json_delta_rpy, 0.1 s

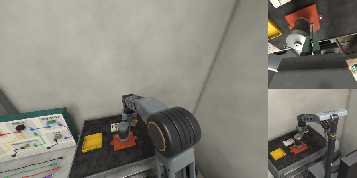R 470 59 180, -1 0 -100, -12 -99 0, 7. Base. Camera 29 144 673, 86 -23 -46, -25 -97 0

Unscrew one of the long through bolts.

{"arm": {"rotation": {"roll": 0.0, "pitch": -0.1, "yaw": 0.4}, "grip": 0.24}}
